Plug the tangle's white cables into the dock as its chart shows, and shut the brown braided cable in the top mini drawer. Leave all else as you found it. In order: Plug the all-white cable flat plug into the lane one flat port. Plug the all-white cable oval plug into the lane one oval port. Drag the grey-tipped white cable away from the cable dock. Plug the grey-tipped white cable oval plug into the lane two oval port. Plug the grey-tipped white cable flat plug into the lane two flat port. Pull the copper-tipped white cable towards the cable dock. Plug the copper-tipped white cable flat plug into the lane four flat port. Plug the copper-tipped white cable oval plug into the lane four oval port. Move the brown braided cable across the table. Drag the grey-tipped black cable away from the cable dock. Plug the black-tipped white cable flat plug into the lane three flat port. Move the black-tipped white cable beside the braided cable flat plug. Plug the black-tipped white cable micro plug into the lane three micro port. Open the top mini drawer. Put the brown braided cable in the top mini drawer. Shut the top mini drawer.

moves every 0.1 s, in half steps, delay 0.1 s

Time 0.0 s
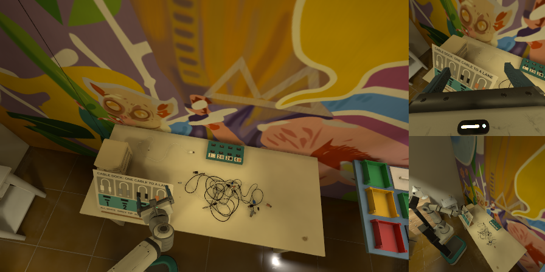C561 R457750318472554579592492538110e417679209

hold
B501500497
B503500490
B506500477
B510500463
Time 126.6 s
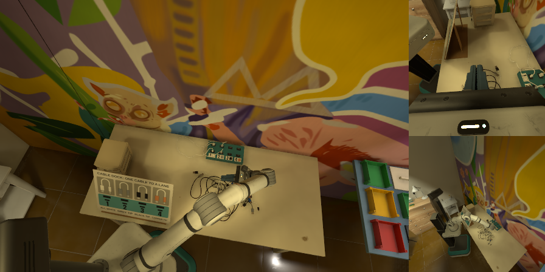C561 R536791349418554516520500598001e513719294

R508474503
R504484501501500503500
hold
hold
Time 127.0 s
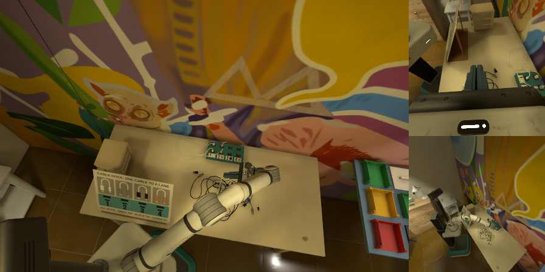C561 R537785350417553517520500598001e513718294

hold
hold
hold
hold
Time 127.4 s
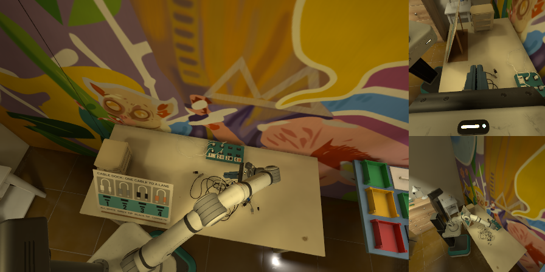C561 R538784350417553517520500598001e513719294

hold
hold
hold
hold
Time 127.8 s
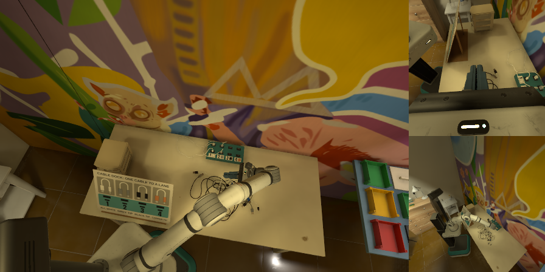C561 R537784350417553517520500598001e513719294

R491498501
R482496503
R468494506
R457492509
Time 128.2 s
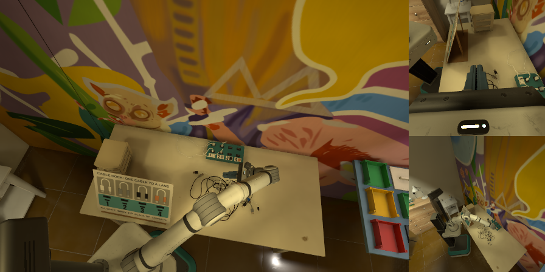C561 R536784350417553517520500598001e512717294

R445490513
R439488513499500502500
R436486515
R438482515
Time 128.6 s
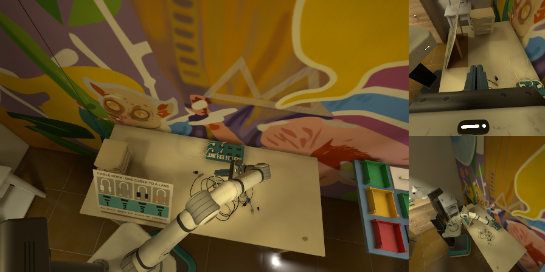C561 R524782352416552517520500598001e505711294

R440474516501500503500
R442470516
R444466517
R446464516
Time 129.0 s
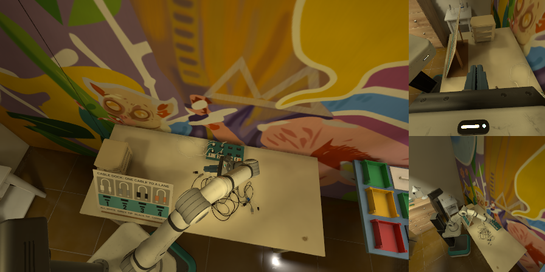C561 R511777356416551517520500598001e497704294

R451466515501500503500
R458472513
R470480509
R482486504
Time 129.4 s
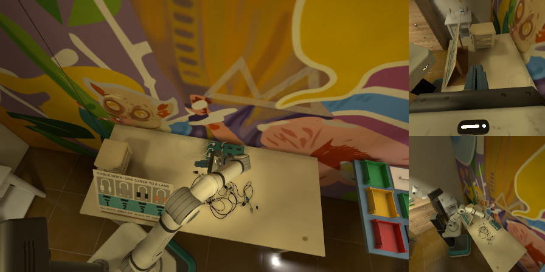C561 R500771359415550517520500598001e489699293

R493494502
hold
hold
hold
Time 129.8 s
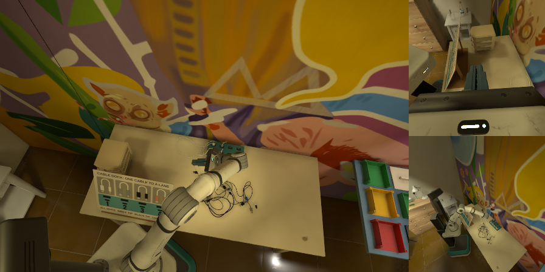C561 R498769360415550517520500598001e487697292

hold
hold
hold
hold
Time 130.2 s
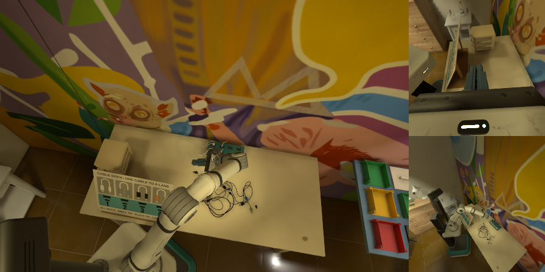C561 R498769360415550517520500598001e488698292

hold
R495494503
R491488503499500502500
R485478508
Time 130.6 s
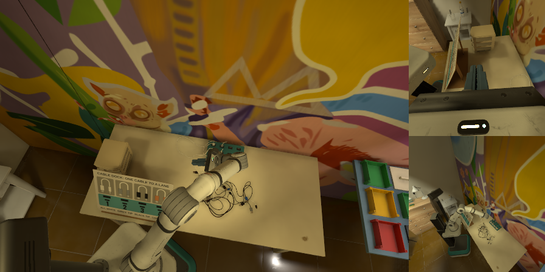C561 R498769360415550517520500598001e487697292

R480470510501500503500
R477464513501500504500
R477466511501500504500
R482476509501500503500
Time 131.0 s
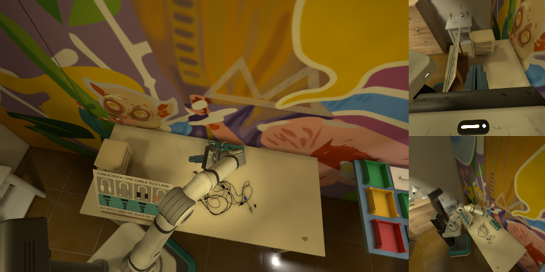C561 R494763362414548517520500598001e484696292

R490484505501500503500
R495490503
hold
hold
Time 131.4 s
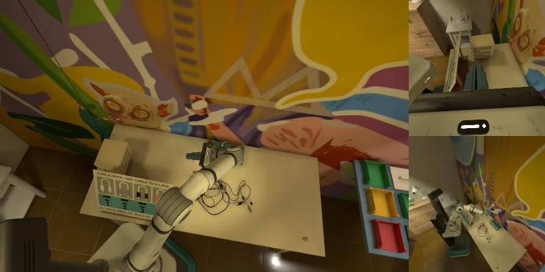C561 R491759364413547517520500598001e483695291

hold
hold
hold
hold
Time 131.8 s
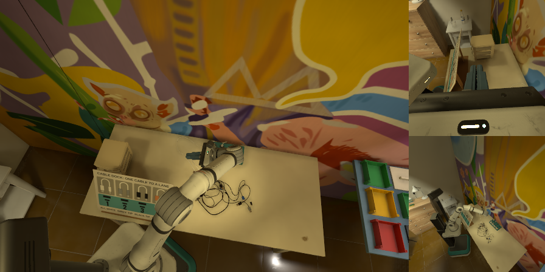C561 R491759364413547517520500598001e483695291

R500500500
hold
hold
hold
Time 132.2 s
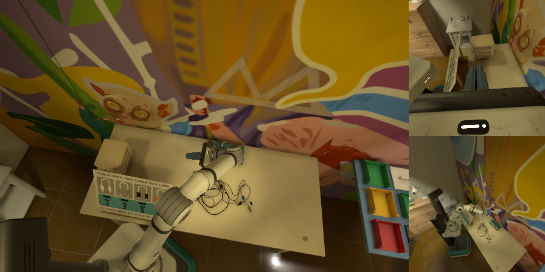C561 R491759364413547517520500598001e483695291

hold
R533590490
R553650482
R513530498
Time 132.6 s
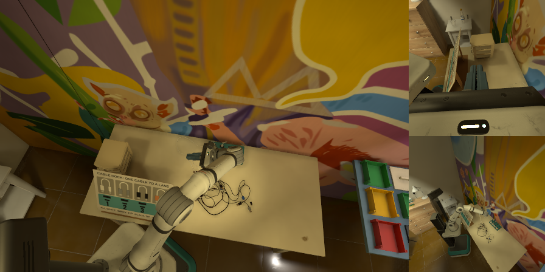C561 R493766363414547517519500598001e486697293

R458384513
R478462497
R537608485
R524536504
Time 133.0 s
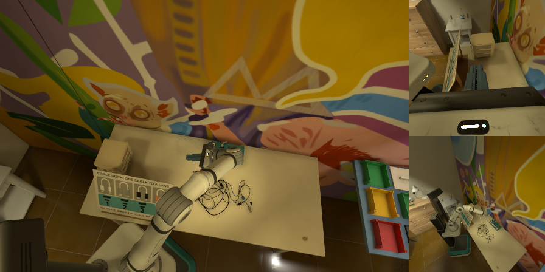C561 R492765362414548517519499598001e486697293

R461390515
R474460496
R537610485
R528538505
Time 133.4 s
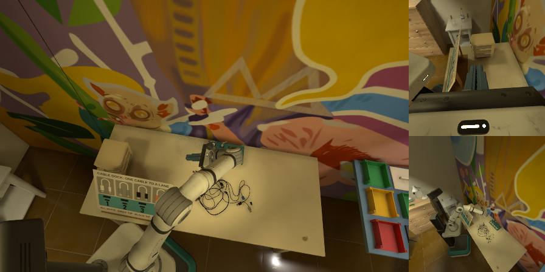C561 R491764362414548517519499598001e486697293

R457374515
R440368503
R485468499
hold
